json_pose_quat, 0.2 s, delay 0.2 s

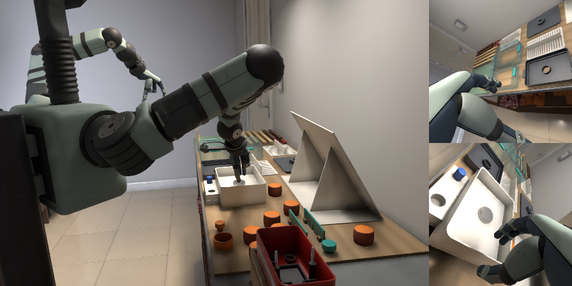R 497 -146 121, 7 -7 -99, 88 47 4, 44, tips 13 11 105, 20 68 105, 6 68 105, -8 34 55. L 498 261 351, 0 0 -100, -100 0 0, 81, tips 13 11 103, 20 -89 104, 6 -89 105, -8 -33 56. Base. Camera -257 -762 462, 70 67 -23, 68 -73 -6
{"right": {"position": [0.497, -0.146, 0.121], "rotation": [0.049, 0.514, 0.856, -0.009], "gripper": 0.044, "thumb": [0.013, 0.011, 0.105], "index": [0.020, 0.068, 0.105], "middle": [0.006, 0.068, 0.105], "ring": [-0.008, 0.034, 0.055]}, "left": {"position": [0.498, 0.261, 0.351], "rotation": [0.001, 0.707, -0.707, 0.000], "gripper": 0.081, "thumb": [0.013, 0.011, 0.103], "index": [0.020, -0.089, 0.104], "middle": [0.006, -0.089, 0.105], "ring": [-0.008, -0.033, 0.056]}, "base": [0.000, 0.000, 0.000]}

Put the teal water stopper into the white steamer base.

{"right": {"position": [0.478, -0.241, 0.113], "rotation": [0.047, 0.578, 0.814, -0.025], "thumb": [0.014, 0.011, 0.105]}, "left": {"rotation": [0.000, 0.707, -0.707, 0.000], "thumb": [0.013, 0.010, 0.103], "index": [0.019, -0.089, 0.104]}}
